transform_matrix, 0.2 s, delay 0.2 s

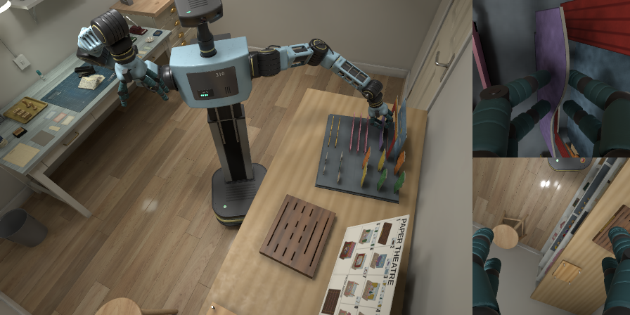R 367 -184 630, 0 0 -100, 0 100 0, 112, tips 19 -66 131, 19 66 131, -19 66 131, -19 -66 131. L 146 775 87, 16 39 -91, 34 84 42, 13, tips 19 21 131, 19 -8 131, -19 -8 131, -19 21 131. Base. Camera 1064 130 1162, -61 -6 -79, 6 99 -13
right matrix: -1.000 0.000 -0.001 0.367 0.000 1.000 0.001 -0.184 0.001 0.001 -1.000 0.630; gripper: 0.112; thumb: 0.019 -0.066 0.131; index: 0.019 0.066 0.131; middle: -0.019 0.066 0.131; ring: -0.019 -0.066 0.131
left matrix: -0.928 0.335 0.162 0.146 0.373 0.843 0.387 0.775 -0.007 0.420 -0.907 0.087; gripper: 0.013; thumb: 0.019 0.021 0.131; index: 0.019 -0.008 0.131; middle: -0.019 -0.008 0.131; ring: -0.019 0.021 0.131
base: 0.000 0.000 0.000

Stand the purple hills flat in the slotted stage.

right matrix: -1.000 0.000 0.000 0.367 0.000 1.000 0.002 -0.184 0.000 0.002 -1.000 0.630
left matrix: -0.928 0.335 0.163 0.147 0.372 0.843 0.388 0.775 -0.007 0.421 -0.907 0.071
